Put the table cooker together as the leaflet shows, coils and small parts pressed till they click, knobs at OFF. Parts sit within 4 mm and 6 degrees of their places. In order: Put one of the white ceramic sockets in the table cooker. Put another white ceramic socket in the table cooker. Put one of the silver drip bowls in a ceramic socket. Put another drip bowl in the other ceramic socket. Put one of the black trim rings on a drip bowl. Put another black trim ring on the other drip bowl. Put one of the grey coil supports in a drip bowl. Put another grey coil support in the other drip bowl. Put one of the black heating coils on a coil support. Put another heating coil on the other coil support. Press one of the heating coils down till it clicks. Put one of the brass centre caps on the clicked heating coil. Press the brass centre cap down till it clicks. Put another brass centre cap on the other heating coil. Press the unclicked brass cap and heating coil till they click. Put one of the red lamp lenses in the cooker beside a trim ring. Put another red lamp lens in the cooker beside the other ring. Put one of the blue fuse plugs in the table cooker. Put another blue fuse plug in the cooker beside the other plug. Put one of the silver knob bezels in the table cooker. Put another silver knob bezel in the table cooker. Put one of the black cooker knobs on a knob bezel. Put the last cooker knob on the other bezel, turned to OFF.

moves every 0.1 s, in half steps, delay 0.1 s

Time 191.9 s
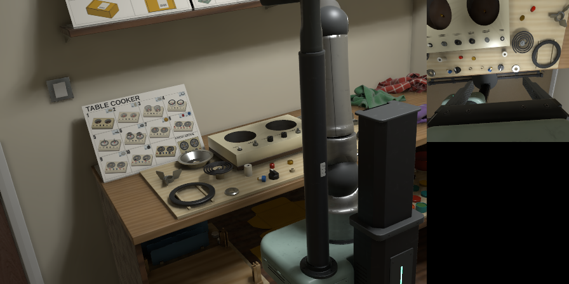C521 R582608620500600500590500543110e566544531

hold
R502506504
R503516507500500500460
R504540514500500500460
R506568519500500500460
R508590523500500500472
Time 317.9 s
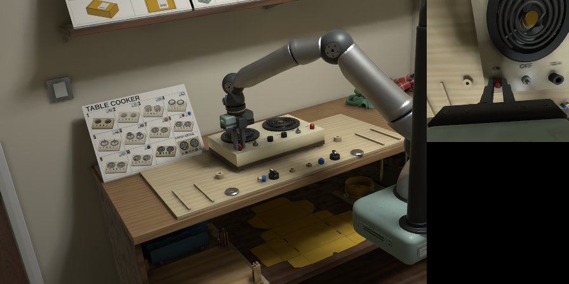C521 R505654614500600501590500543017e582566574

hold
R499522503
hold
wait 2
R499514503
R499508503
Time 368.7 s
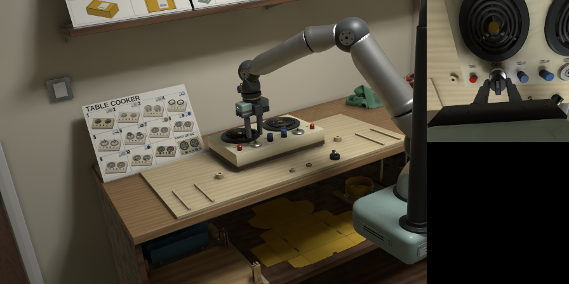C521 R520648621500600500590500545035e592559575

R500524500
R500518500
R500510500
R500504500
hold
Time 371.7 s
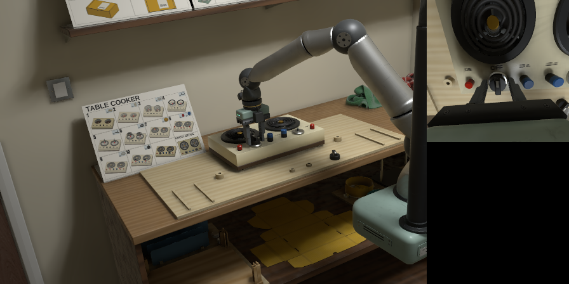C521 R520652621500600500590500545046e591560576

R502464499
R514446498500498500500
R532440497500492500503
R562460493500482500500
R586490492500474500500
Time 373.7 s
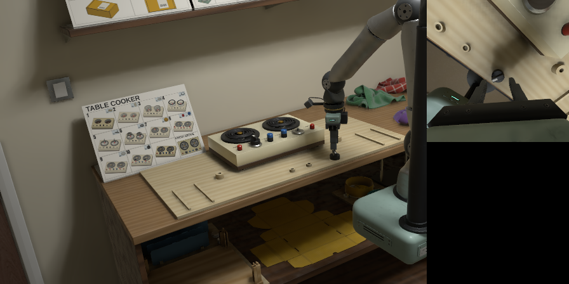C521 R589661613500600501533500594049e630543558

hold
hold
R500514500500504500500
R500530500500506500500
R501536502
R500536500
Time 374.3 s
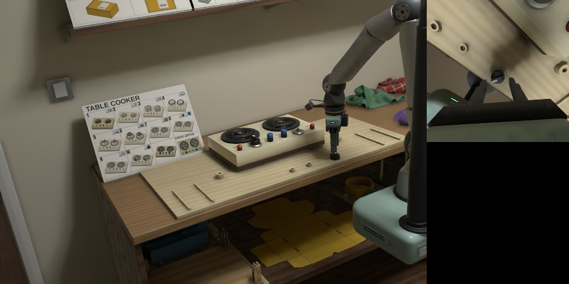C521 R589665613500600500536500593049e627544561

R500532500
R500528500
R500516500
hold
hold
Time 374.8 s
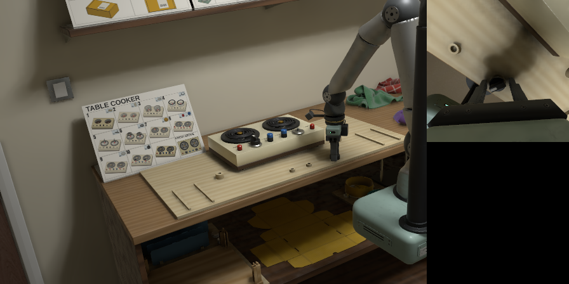C521 R589672613500600500536500593049e624545565

R500500500500500500460
R500500500500500500460
R500500500500500500465
hold
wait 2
R497482503500504500500
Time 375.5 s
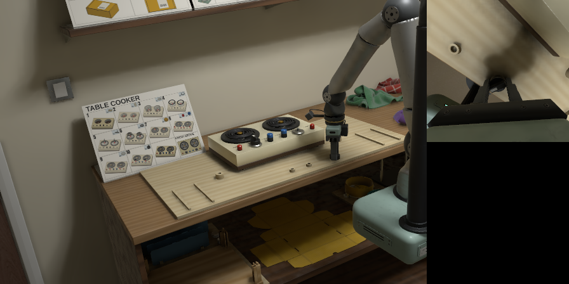C521 R589672613500600500536500593035e624545565

R492464508500512500500
R487460514500532500500
R480466519500552500500
R478472520500562500500
R480476519500566500500
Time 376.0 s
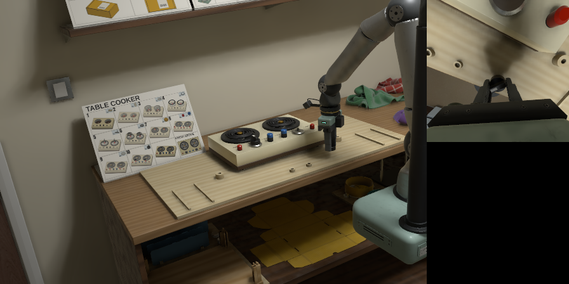C521 R585662617500600501567499574035e626544562

R480478519500568500500
R480480519500566500500
R478480520500566500500
R478480520501566502500
R478480520501566502500
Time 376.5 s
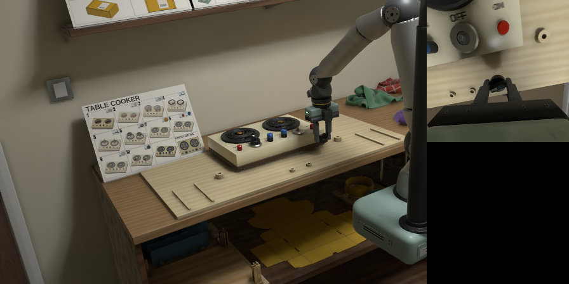C521 R579656623500600501598500519035e623545564

R481482521500566500500
R479482522500566500500
R478482520501566502500
R478482520501566502500
R478482520500566500500
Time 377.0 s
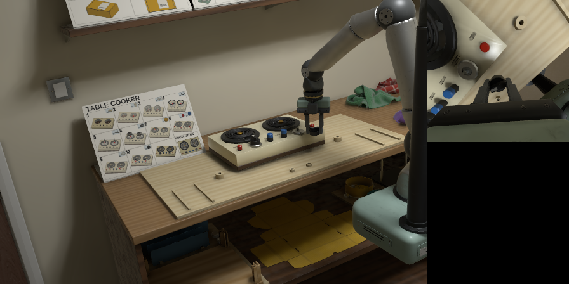C521 R574652628500600501592500462035e620546566

R478482520500566500500e477506503
R479482522500568500500
R478482520500568500500
R479482522501566502500
R479484522501562502500
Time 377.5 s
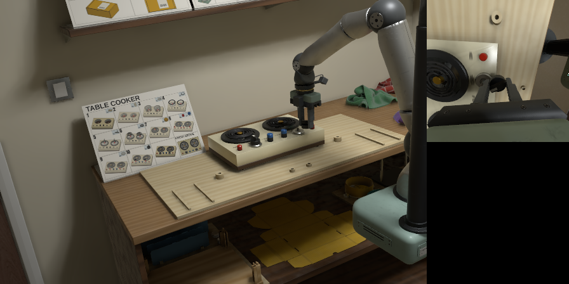C521 R568647634500600500550500413035e615547568

R477486523500558500500
R477488523500546500500
R478492520500532500500
R486496513500516500500
hold
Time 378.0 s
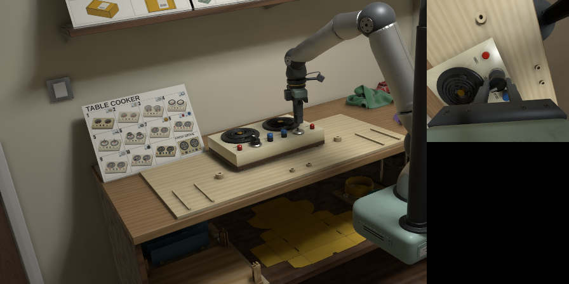C521 R562644640501600500508500400035e608550571

R500500500
hold
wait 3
R500514500
R501526502497498499500
R499530503
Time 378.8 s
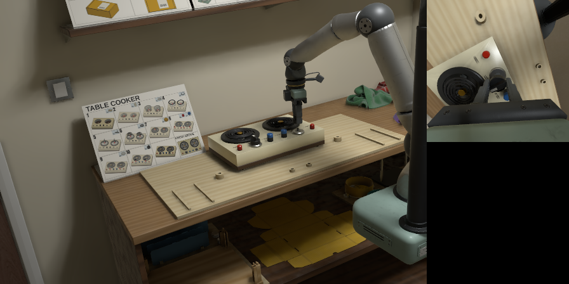C521 R562646640500600500509500400035e607551572

R498530501
R499524498
R502520499
hold
R500504500
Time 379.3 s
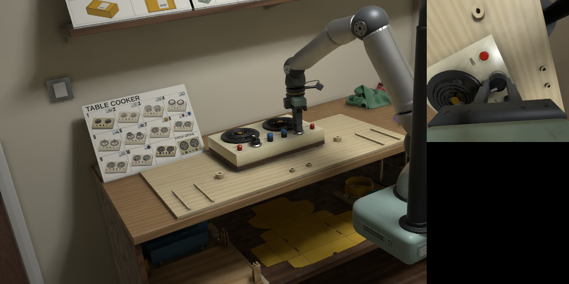C521 R562652641501600499509499400035e605552574

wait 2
R500508500
R500514500
R500518500
R500524500
hold
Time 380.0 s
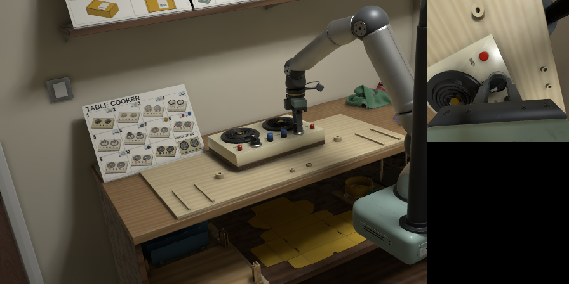C521 R562652641500600500509500400035e605552574

hold
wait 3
R502516499
R502508499
R502502499
R502496499
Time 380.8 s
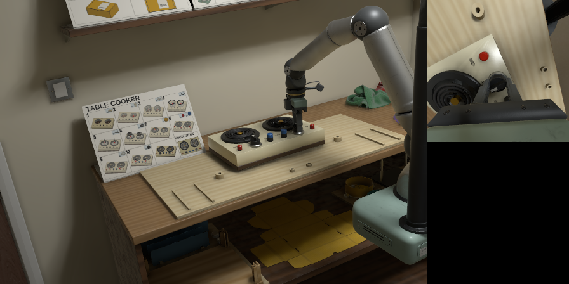C521 R562652641500600500509500400035e606552574

R502494499
hold
hold
R502496499497500499511
R500498500
R500500500
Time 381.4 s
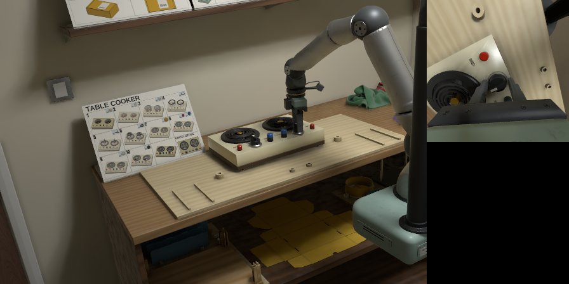C521 R562652641500600499509499400046e605552574

hold
hold
hold
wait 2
R500482500
R501462497500498500500
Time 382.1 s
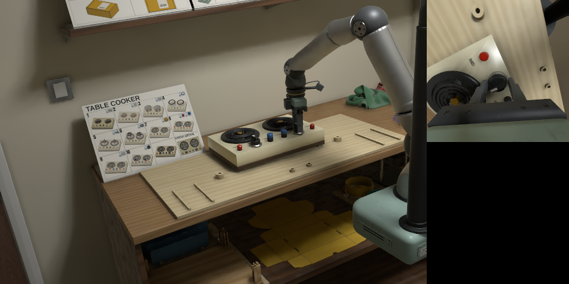C521 R562651641501600499509498400046e606552573

R508446483502486499500
R514438468501470502534
R520444455501452502500
R522456449500440500500
R523462447500434500500
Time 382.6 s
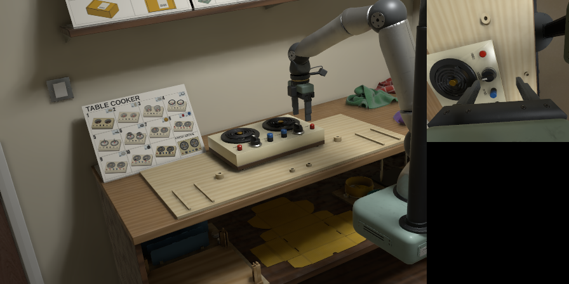C521 R566636631500600500543500410080e618546564

R525464446500434500500
R525466446500436500500
R522468449500442500500
R519474457499458498500
R514482468499476498500
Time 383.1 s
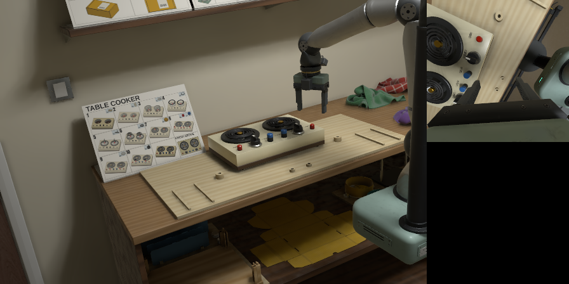C521 R572627617500600501584500446080e632543553

R508490483500488500500
hold
hold
hold
hold
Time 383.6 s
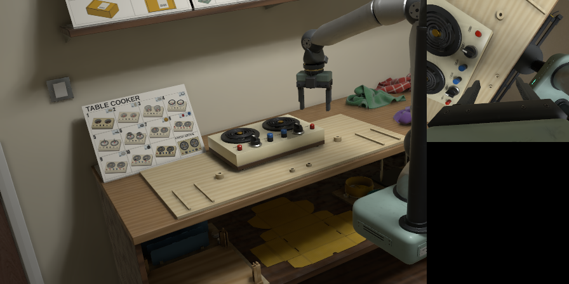C521 R573625615500600501587500451080e634542552

hold
hold
hold
hold
hold
